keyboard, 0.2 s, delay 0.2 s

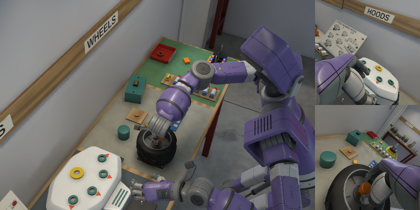R 81 1182 1003, 0 100 1, 20 -1 98, 28, tips 14 24 125, 25 67 125, 5 67 125, -11 43 56. L 29 1058 715, -37 57 73, 90 1 44, 53, tips 15 -13 124, 21 -81 125, 4 -81 125, -13 -81 122. Base. Camera 2149, 5 70 71, 100 -7 0

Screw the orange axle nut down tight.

R> q25 z7 thumb 0 -2 0 index 0 1 0 middle 0 1 0 L> x1
